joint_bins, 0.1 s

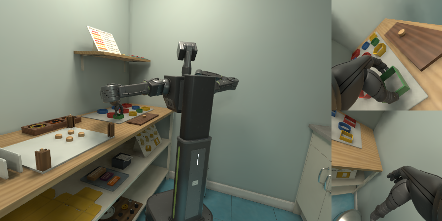R joints 143 84 -122 138 79 -78 54, 406 -287 226, 0 0 -100, 100 0 0, 81, tips 13 -10 103, 18 89 104, 3 90 105, -11 90 102, -24 88 86. L joints 110 108 -119 119 105 -53 -43, 358 390 59, 1 -1 -100, -69 73 -2, 55, tips 12 -5 104, 20 -73 105, 5 -73 105, -9 -34 52, -17 -33 47. Torso joints 727. Base. Camera -983 678 406, 87 -45 -22, -45 -89 6

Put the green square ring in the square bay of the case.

128 128 128 128 128 128 128 255 128 128 128 128 128 128 128 128 128 128 128 128 128 128 128 131 132 130 126 126 124 131 127 128 128 128 128 128 128 128 128 128 128 128 126 128 128 126 128 128 128 128
